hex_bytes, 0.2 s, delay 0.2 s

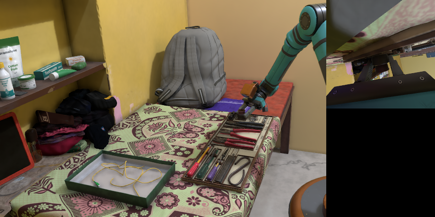R 355 689 1610, -75 43 -51, 56 -1 -83, 44. Base. Camera 725, -3 36 93, 100 8 0

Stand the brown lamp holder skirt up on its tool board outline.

7FF8037F680080080077A800800800
